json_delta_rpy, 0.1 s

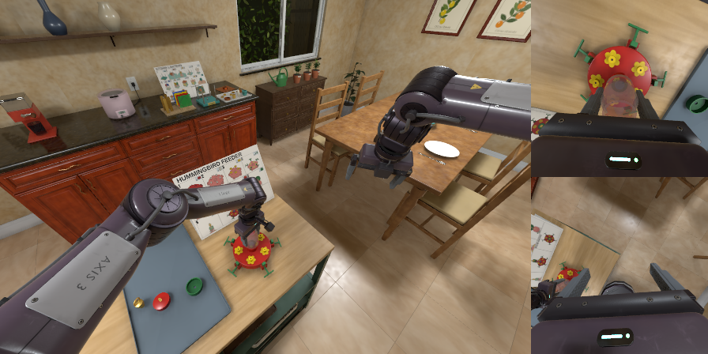R 550 -342 412, 27 -11 -96, -38 -92 -1, 110. L 575 18 106, 0 0 -100, -71 70 0, 57. Base. Camera 142 -9 804, 75 -5 -66, -7 -100 0

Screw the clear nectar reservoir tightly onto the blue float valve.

{"left": {"grip": 0.62}}
